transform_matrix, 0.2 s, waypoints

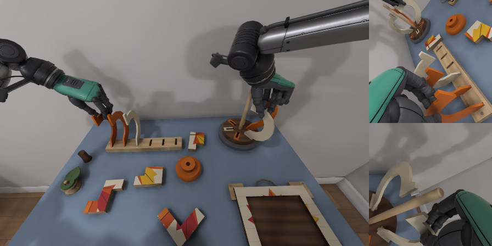R 551 -135 155, -14 -21 -97, 71 -70 5, 1, tips 16 38 124, 25 54 125, 6 54 125, -10 43 56, -22 42 51. L 485 377 144, 19 4 -98, -20 98 0, 12, tips 15 -34 125, 23 -61 125, 7 -60 125, -10 -40 66, -21 -39 60. Base. Head 12 28. Camera 200 19 411, 72 18 -67, 20 -98 -5
right matrix: 0.690 0.711 -0.136 0.551 0.682 -0.701 -0.207 -0.135 -0.243 0.050 -0.969 0.155; gripper: 0.001; thumb: 0.016 0.038 0.124; index: 0.025 0.054 0.125; middle: 0.006 0.054 0.125; ring: -0.010 0.043 0.056; little: -0.022 0.042 0.051
left matrix: -0.962 -0.198 0.189 0.485 -0.193 0.980 0.041 0.377 -0.193 0.003 -0.981 0.144; gripper: 0.012; thumb: 0.015 -0.034 0.125; index: 0.023 -0.061 0.125; middle: 0.007 -0.060 0.125; ring: -0.010 -0.040 0.066; little: -0.021 -0.039 0.060
base: 0.000 0.000 0.000
head: 0.209 0.490

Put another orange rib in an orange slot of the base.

right matrix: 0.690 0.711 -0.137 0.551 0.682 -0.701 -0.207 -0.135 -0.243 0.050 -0.969 0.155; gripper: 0.003; thumb: 0.016 0.037 0.124; index: 0.024 0.056 0.125; little: -0.021 0.042 0.051
left matrix: -0.964 -0.191 0.188 0.485 -0.187 0.982 0.040 0.377 -0.192 0.003 -0.981 0.140; gripper: 0.003; thumb: 0.015 -0.039 0.125; index: 0.023 -0.056 0.125; middle: 0.007 -0.055 0.125
